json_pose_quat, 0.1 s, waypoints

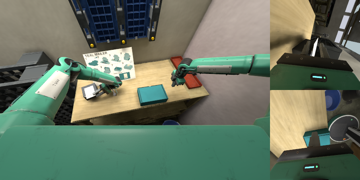R 550 -310 162, 1 0 -100, -99 -16 -1, 0. L 505 327 92, -45 86 -26, -11 23 97, 35. Base. Head 0 57. Camera 126 -1 757, 54 0 -84, 0 -100 0
{"right": {"position": [0.550, -0.310, 0.162], "rotation": [0.002, -0.761, 0.649, -0.004], "gripper": 0.000}, "left": {"position": [0.505, 0.327, 0.092], "rotation": [0.148, 0.186, -0.772, -0.590], "gripper": 0.035}, "base": [0.000, 0.000, 0.000], "head": [-0.003, 0.999]}

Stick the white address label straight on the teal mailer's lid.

{"right": {"rotation": [0.005, -0.760, 0.649, -0.005]}, "left": {"position": [0.502, 0.334, 0.091], "rotation": [0.148, 0.186, -0.772, -0.589]}}
